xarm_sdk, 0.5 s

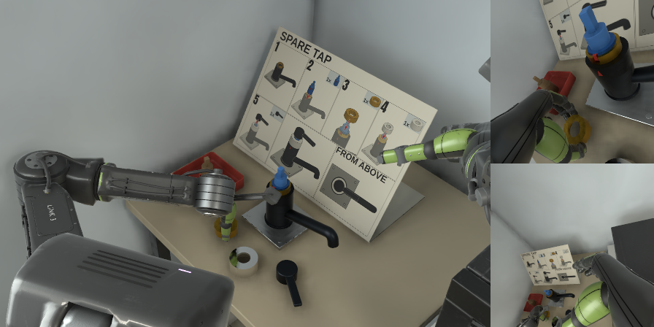R 456 65 492, -17 82 -55, 97 5 -22, 96, tips 15 -12 123, 21 106 124, 4 106 125, -13 107 122, -28 104 102. L 396 446 29, 0 1 -100, -50 -87 0, 43, tips 15 -17 124, 24 -75 125, 6 -74 125, -10 -41 58, -21 -40 52. Base. Camera -17 -296 983, 39 62 -68, 84 -54 -1
right.set_servo_cartesian([456.4, 64.7, 492.2, -157.9, -53.9, 75.0])
right.set_gripper_position(850)
right.move_thumb(14.9, -12.0, 123.1)
right.move_index(21.1, 105.6, 124.2)
right.move_middle(3.9, 106.3, 125.3)
right.move_ring(-12.5, 106.7, 121.6)
right.move_little(-28.2, 104.4, 102.2)
left.set_servo_cartesian([396.0, 446.3, 28.8, -179.7, 0.2, -30.0])
left.set_gripper_position(378)
left.move_thumb(15.0, -16.7, 124.5)
left.move_index(23.7, -74.7, 125.4)
left.move_middle(6.5, -74.2, 125.4)
left.move_ring(-9.9, -40.9, 57.9)
left.move_little(-21.2, -40.0, 52.5)
base.move(0.0, 0.0, 0.0)

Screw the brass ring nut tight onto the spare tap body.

right.set_servo_cartesian([456.2, 64.4, 492.3, -157.9, -54.0, 75.0])
left.set_servo_cartesian([395.3, 446.3, 52.5, -179.6, 0.2, -30.1])
left.set_gripper_position(250)
left.move_thumb(16.0, -31.8, 122.3)
left.move_index(22.7, -67.2, 124.3)
left.move_middle(6.5, -66.8, 124.0)
left.move_ring(-9.9, -41.8, 56.1)
left.move_little(-21.5, -41.8, 50.7)
base.move(-0.2, -0.1, 0.0)
